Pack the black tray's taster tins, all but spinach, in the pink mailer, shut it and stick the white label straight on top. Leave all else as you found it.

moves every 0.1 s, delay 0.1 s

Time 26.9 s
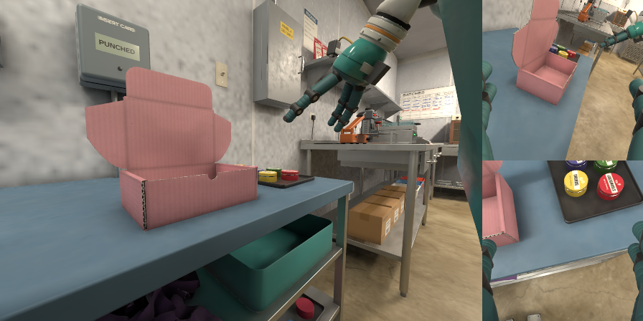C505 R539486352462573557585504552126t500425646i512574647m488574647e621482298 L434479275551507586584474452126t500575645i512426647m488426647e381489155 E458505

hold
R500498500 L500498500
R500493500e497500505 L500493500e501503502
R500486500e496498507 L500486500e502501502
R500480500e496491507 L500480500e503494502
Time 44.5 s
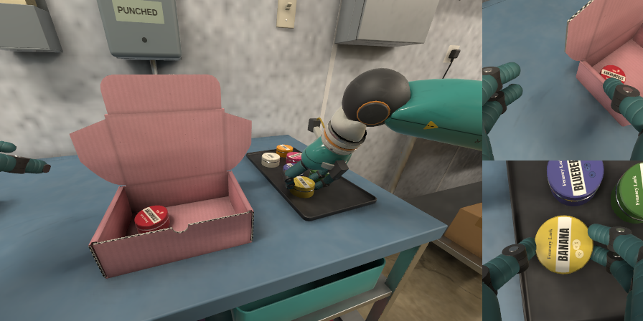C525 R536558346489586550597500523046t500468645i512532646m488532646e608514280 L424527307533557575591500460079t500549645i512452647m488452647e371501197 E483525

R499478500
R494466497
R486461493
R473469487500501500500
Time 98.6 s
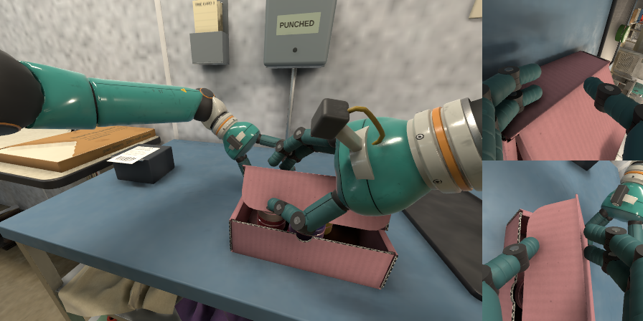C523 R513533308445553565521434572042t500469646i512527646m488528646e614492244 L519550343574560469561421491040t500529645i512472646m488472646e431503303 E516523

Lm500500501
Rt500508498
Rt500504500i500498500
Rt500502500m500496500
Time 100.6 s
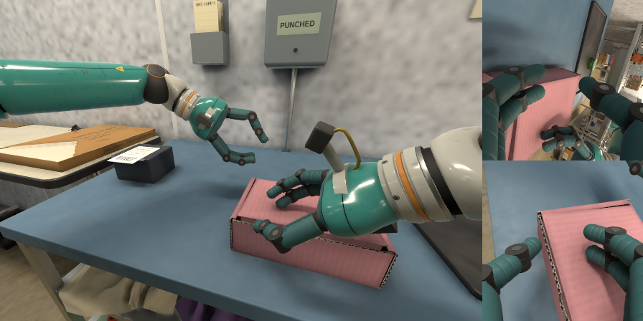C523 R511544308439559554552479583041t500471646i512528646m488530646e611506239 L506535348584554497554416503032t500525645i512476646m488475647e405500297 E516523

Rm500498500
Rm500498500
R500501500499500501500m500497500 L496499501500499500500
R500503501498501502500 L489497503501496499500
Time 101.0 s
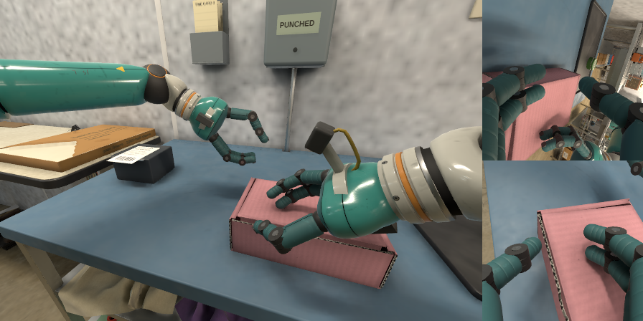C523 R511544308439559553552480583041t500471646i512528646m488530646e611506239 L505535349584554498554416503032t500525645i512476646m488475647e404500297 E516523

R500505501497502502500m500496500 L478496504502491497500
R499507501 L466495504503487495500
R499506500 L456495502504485494500
L452496499504483494500
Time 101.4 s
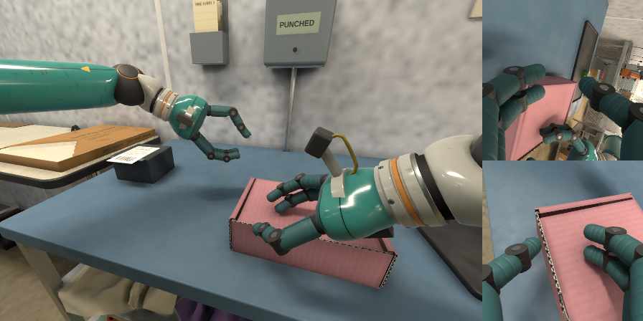C523 R511546308439559553554482582040t500471646i512528646m488528646e611507239 L491533350586548515547412508032t500525645i512476646m488475647e390500288 E516523

R502498500 L450499497504482494500
R509486501498500501500 L449500494504482493500
R520477505498501501500m500497500 L449501493505482493500
R533478508496501501500m500501500 L450501492505482493500
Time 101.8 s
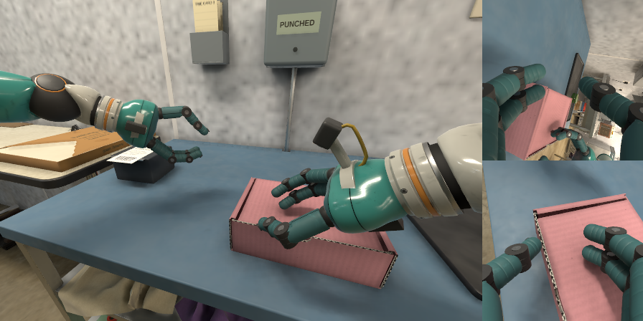C523 R515541309439559553555484582039t500471646i512528646m488526646e614502238 L469532348582538542536408514032t500525645i512476646m488475647e372496270 E516523

R542485511493502502500 L449502492504482493500
R546488513492502502500 L449503492504482493500
R544490512493502502500 L450504493505482493500
R539491511494502502500 L450505494505481493500
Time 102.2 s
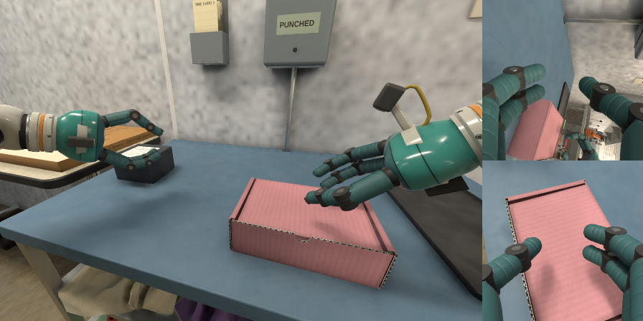C523 R534535314439563548558494581040t500471646i512528646m488528646e623485234 L447532345571527565522404515032t500525645i512476646m488475647e363499249 E516523

R532493509495502502500 L451510497504481493500
R522494507496502501500 L453517502504480493500
R513497503 L458522506505481494500
R505499501499500500500 L467524508504484495500
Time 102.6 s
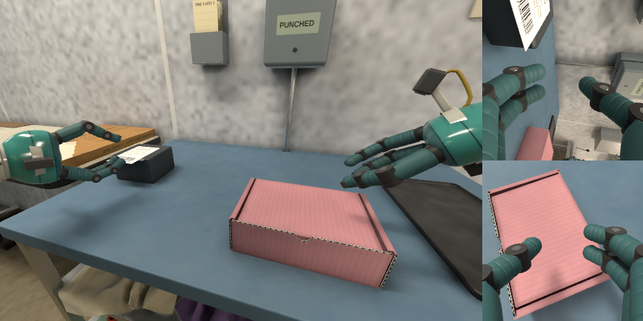C523 R545532316439564546560499580040t500471646i512528646m488528646e625481231 L426538346551515584509401513032t500525645i512476646m488475647e367516230 E516523

L477522508503488496500
L486516507502492497500
L493510504501495498500
hold
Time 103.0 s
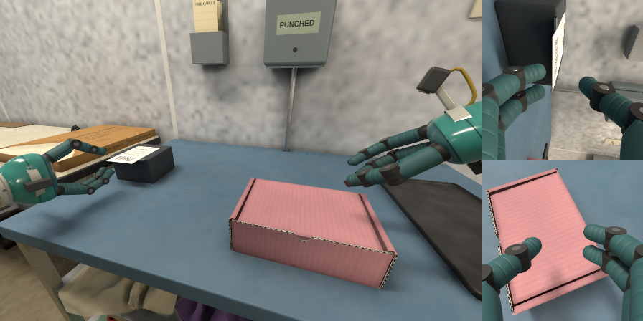C523 R545532316439564546560500580040t500471646i512528646m488528646e625481231 L418545349540510591503401510032t500525645i512476646m488475647e377529224 E516523

R500500500 L500501500
hold
hold
L501501503502500499500t500495500i500504500m500506499
L502503505503500499500
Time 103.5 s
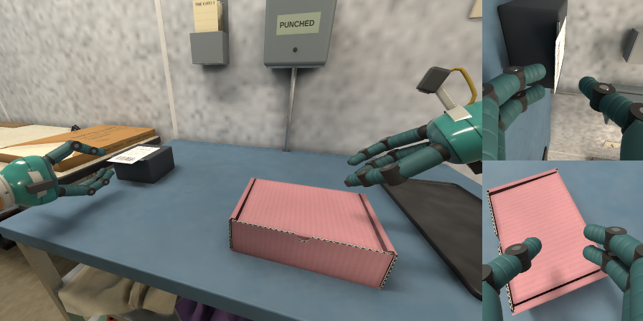C523 R545532316439564546560500580040t500471646i512528646m488528646e625481231 L418545349540510591502401510032t500524645i512476646m488475647e380531224 E516523

L504505507505501499500i500504500m500506500
L506504509506502499500t500495500i500504500m500505500
L506505509505501499500t500495500i500504500m500504500
L505503509503501499500i500504500m500505500
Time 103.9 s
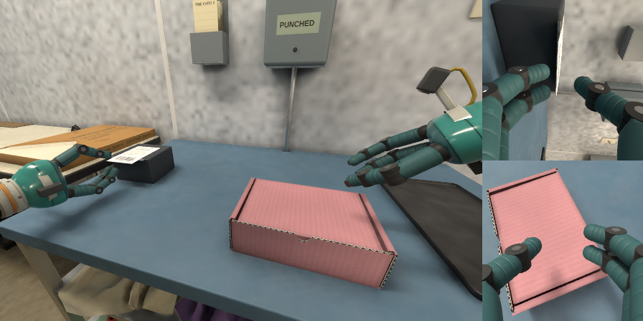C523 R545533316439564546560500580040t500471646i512528646m488528646e625481231 L420547353542502591501400502020t500518645i512481646m488482647e393541226 E516523

L504502509t500495500i500504500m500505500
L503500509t500495500i500504500m500505500
L504500508i500504500m500505500
L503500507t500495500i500504500m500505500
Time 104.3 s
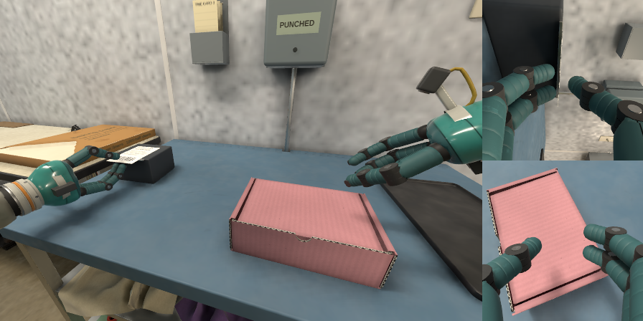C523 R545532316439564546560500580040t500471646i512528646m488528646e625481231 L422547357542500591500400500009t500512645i512485646m488488647e395542230 E516523

L501501504t500495500i500505500m500505500
Lm500505500
L500500500501500500500t500496500i500505500m500505500
Lt500501500i500505500m500501500
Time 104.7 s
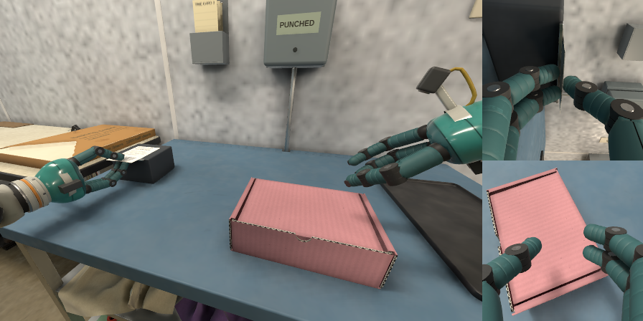C523 R545532316439564546560500580040t500471646i512528646m488528646e625481231 L422548358542500591500400500000t500508646i512491646m488492647e396543231 E516523

Li500505500m500500499
Lt500498499i500500499m500503499
hold
Li500498500m500502500
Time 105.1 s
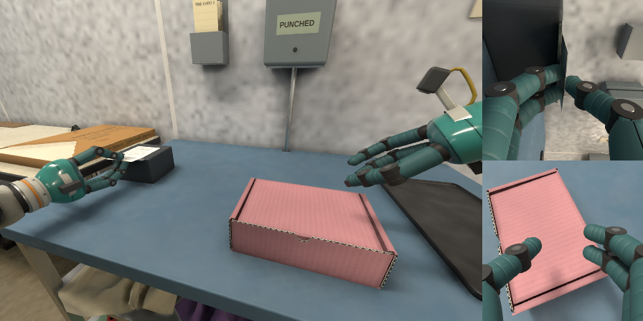C523 R545533316439564546560500580040t500471646i512528646m488528646e625481231 L422547358542500591500400500000t500508646i512492646m488493647e396543231 E516523

hold
hold
Rt500504500i500496500m500496500 L500494499
Rt500505500m500495500 L500487497501500499500
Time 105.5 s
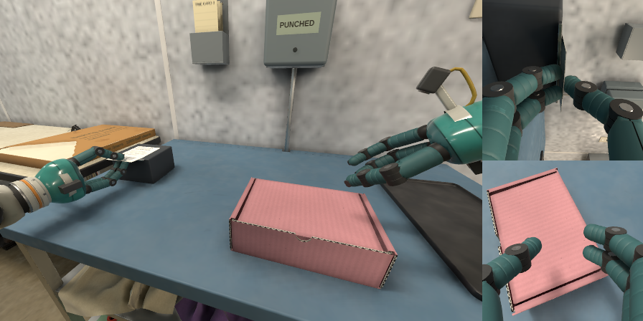C523 R545533316439564546560500580040t500471646i512528646m488528646e625481231 L422547358542500591500400500000t500508646i512491647m488493647e395542231 E516523

Rt500505500i500496500 L502482494502500499500
Rt500505500i500496500m500495500 L506480491i500501500
Rt500505500i500496500m500495500 L516484486501501500500i500502499m500502499
Rt500505500i500496500m500495500 L527488482500502500500
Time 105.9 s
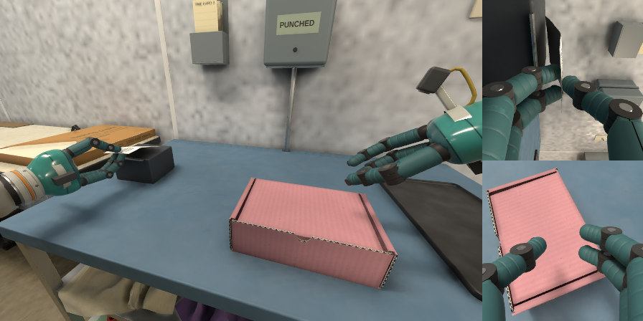C523 R545532316439564546560500580028t500477645i512523646m488522646e625481231 L424539355542498591499400498000t500507646i512491647m488493647e390539228 E516523

Rt500505500i500496500m500495500 L536490479499502501500
Rt500505500i500496500m500495500 L542491476499502501500i500501500
Rt500505500i500496500m500495500 L544493475499503500500
Rt500505500i500496500m500495500 L543494476498502500500
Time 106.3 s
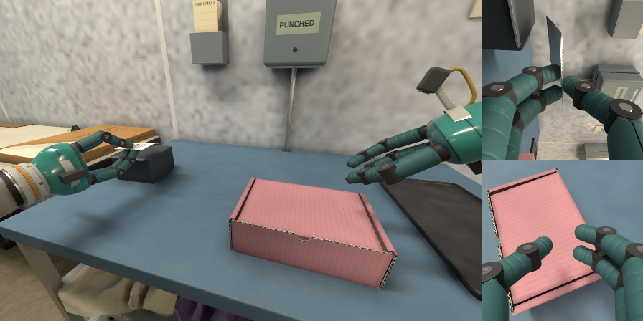C523 R545532316439564546560500580016t500484645i512518646m488515647e625481231 L443535344546499589500400500000t500507646i512491647m488494647e376527230 E516523

Rt500505500i500496500m500495500 L544495478496502501500
Rt500505500i500496500m500495500 L544497479495501502500
Rt500505500i500496500m500495500 L545497479495501502500
Rt500505500i500496500m500495500 L546498480494500502500
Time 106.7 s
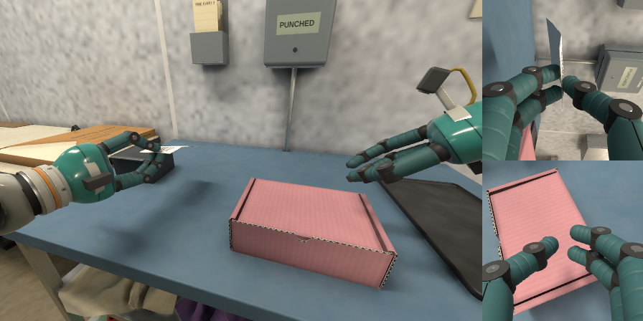C523 R545533316439564546560500580006t500489645i512514646m488511647e625481231 L460534335546506588502400505000t500507646i512491647m488494647e373521243 E516523

Rt500505500i500496500m500495500 L546498480494500502500
Ri500496500m500495500 L546498480494501501500
Ri500496500m500497500 L546498480494501501500
Ri500495500 L546498480494500502500e539527516
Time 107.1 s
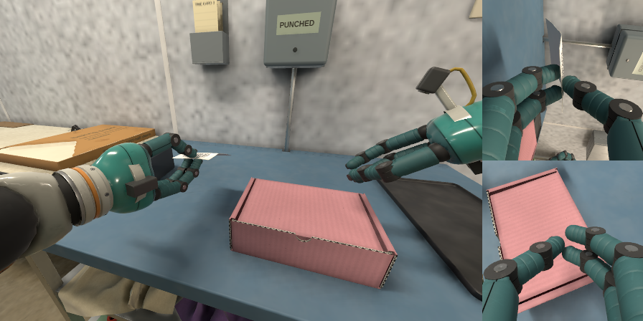C523 R545533316439564546560500580000t500494646i512510646m488505647e625481231 L480534326546515587504401515000t500507646i512491647m488494647e384528254 E516523

Ri500495500 L546498480494500502500
Rt500504498i500498499m500496498 L546499480494500502500
Rt500514493i500492496m500489495 L546498480494500502500
Rt500523486i500485491m500481490 L545498481494500502500
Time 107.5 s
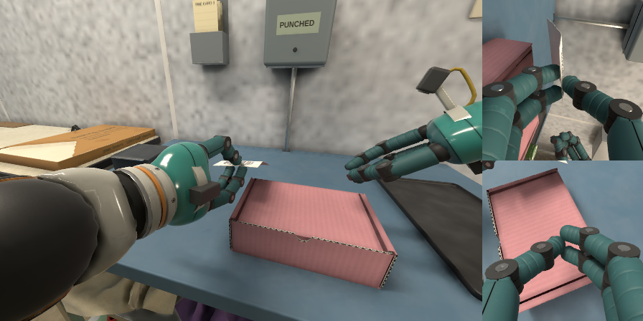C523 R545533316439564546560500580000t500495645i512506646m488504647e625481231 L500534317545524586507403523000t500507646i512491647m488494647e406540259 E516523

Rt500519489i500487493m500484492 L543499482494501501500
Rt500511494i500493496m500490495 L538499483494501501500
Rt500503498i500499499m500496498 L528499487496500501500
Rt500498500i500503501m500501500 L518499492498500501500
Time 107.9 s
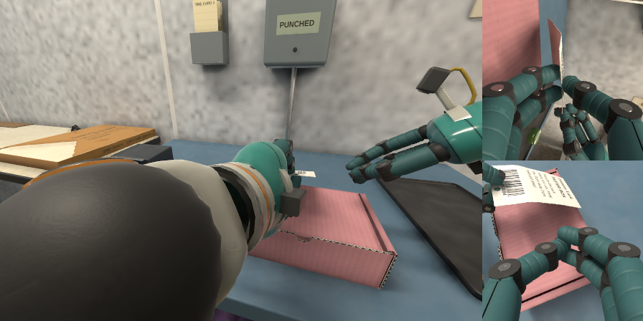C523 R545533316439564546560500580000t500499643i512504645m488503646e625481231 L518533309545532583509406531000t500507646i512491647m488494647e425545261 E516523

L508500497
Rm500499500 L502500499
hold
hold
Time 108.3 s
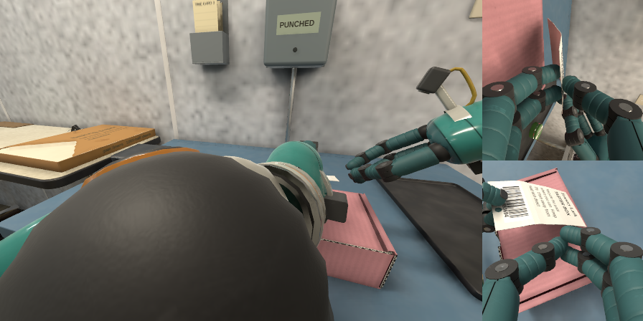C523 R545533316439564546560500580000t500496644i512506645m488504646e625481231 L521533308545533583510406532000t500507646i512491647m488494647e428545261 E516523

R495502503499498498500 L500501499501501503500
R488504507498496496500i500500501 L501504498502501506500
R481505512496495494500 L501507498502501507500
R476507515495493492500i500499500 L500509497499501507500
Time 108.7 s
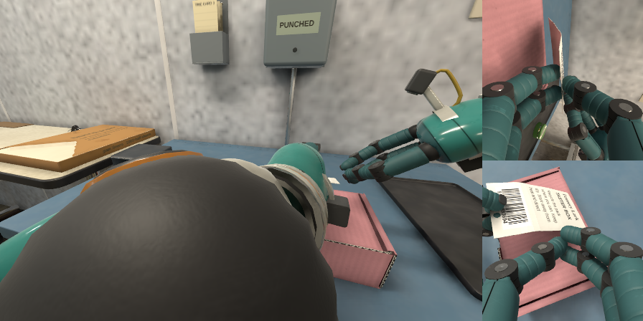C523 R540534319440569540555500583000t500496644i512506646m488504647e621482238 L521535307544535583517406530000t500507646i512491647m488494647e428545262 E516523

R474507516495492491500e475497537 L499511497495501505500
R475508515495493492500e474496535 L500512497493501503500
R480511511497495494500 L500511498494500502500
R486516506498497497500 L499508499495500501500
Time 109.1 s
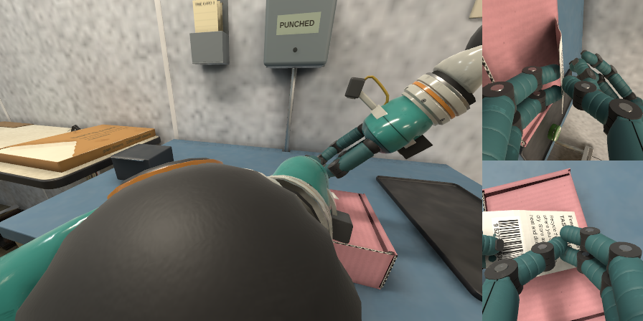C523 R531538325444577530547500588000t500496644i512506646m488504646e611481252 L521539306543543580523410536000t500507646i512491647m488494647e429545262 E516523

R494514503 L500504500497500501500
R497513501500500499500
R499510501
R499508500500500500500
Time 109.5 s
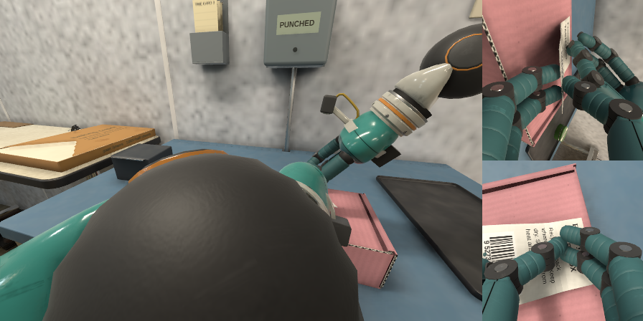C523 R528544326445579528545500589000t500496644i512506646m488503646e608484254 L521541306542546578524411540000t500507646i512491647m488494647e429545262 E516523

R500506500 L500500501
Rt500501500m500501500
hold
hold
